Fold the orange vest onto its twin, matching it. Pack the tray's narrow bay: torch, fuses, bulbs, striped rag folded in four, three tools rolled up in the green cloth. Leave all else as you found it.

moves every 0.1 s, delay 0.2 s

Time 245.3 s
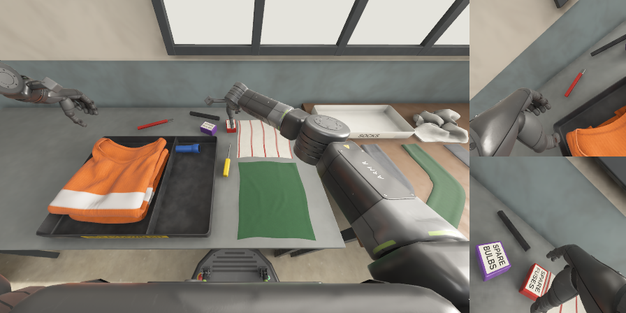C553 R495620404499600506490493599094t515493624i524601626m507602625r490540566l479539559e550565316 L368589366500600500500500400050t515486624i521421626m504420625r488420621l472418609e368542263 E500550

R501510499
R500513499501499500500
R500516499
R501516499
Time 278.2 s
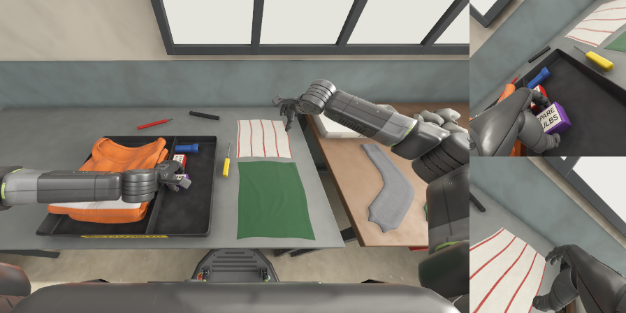C553 R552604381500600510500490600073t515503624i524590626m506591625r490540566l478539560e610560296 L446630324500600505500505400052t515487624i524420625m506420626r490461564l479461559e374555277 E500550

L501478500r500499501
L502473500500500499500
L504470501
L509472506500501500500
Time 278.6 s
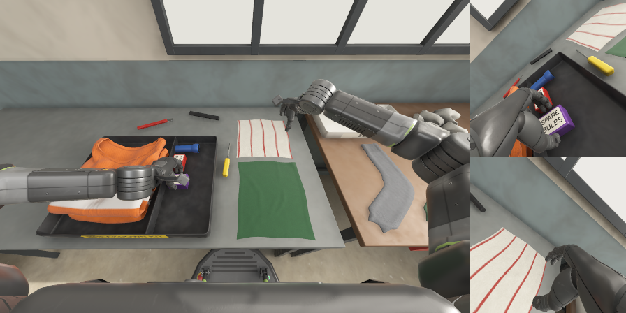C553 R552604381500600510500490600073t515503624i524590625m506591625r490540566l478539560e610560296 L446624324500600505500505400052t515487624i524420625m506420626r490460565l479461559e373553276 E500550

L515477510500502500500e509487516
L517483513500502500500
L516488511500502500500
L512492509
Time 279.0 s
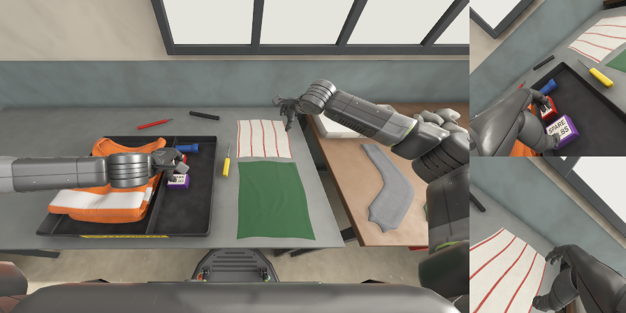C553 R552604381500600510500490600073t515503624i524590625m506591625r490540566l478539560e610560297 L450613327501600505498505400052t515487624i524420625m506420626r490460566l479461559e376548280 E500550

L508494505500501500500
L504497502
hold
hold
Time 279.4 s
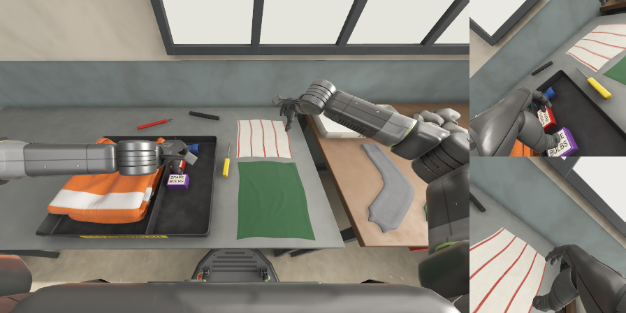C553 R552605381500600510500490600073t515503624i524590625m506591625r490540566l478539560e610560296 L454611330500600505497505400052t515487624i524420625m506420626r490460566l479461559e378547283 E500550

hold
hold
hold
L499499499
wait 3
